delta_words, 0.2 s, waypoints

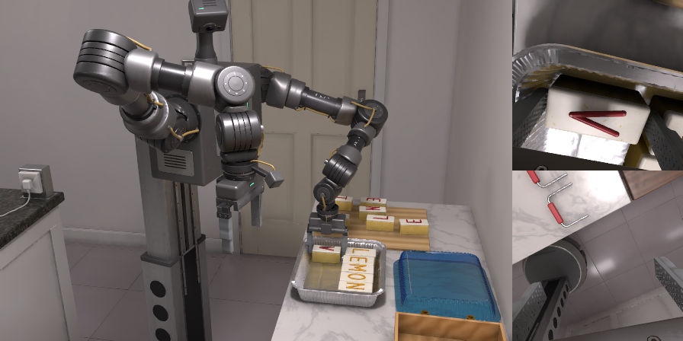R -43 513 1016, 0 100 0, -45 0 -89, 110. L 197 891 1627, 0 100 0, 98 0 -22, 96. Base. Camera 932, -1 35 94, 100 3 0

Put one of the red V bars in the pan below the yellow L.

R right 0 L up 3 tipaway 0 open 1 B500500500
